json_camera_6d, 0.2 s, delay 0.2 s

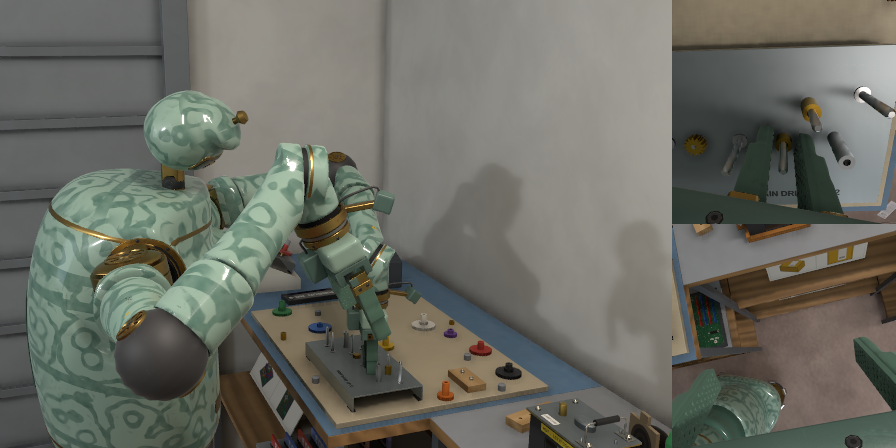R 35 118 1037, 38 85 35, 34 23 -91, 110. L 66 269 1494, 0 97 24, 9 24 -97, 19. Base. Camera 680, 0 -97 -24
{"right": {"position": [0.035, 0.118, 1.037], "rotation": [0.858, -0.471, 0.205, 0.342, 0.225, -0.912], "gripper": 0.110}, "left": {"position": [0.066, 0.269, 1.494], "rotation": [0.996, -0.021, 0.092, 0.094, 0.240, -0.966], "gripper": 0.019}, "base": [0.000, 0.000, 0.000]}

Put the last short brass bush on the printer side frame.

{"right": {"position": [0.035, 0.118, 1.037], "rotation": [0.858, -0.471, 0.205, 0.342, 0.225, -0.912], "gripper": 0.110}, "left": {"position": [0.082, 0.215, 1.507], "rotation": [0.996, -0.021, 0.092, 0.094, 0.240, -0.966], "gripper": 0.019}, "base": [0.000, 0.000, 0.000]}
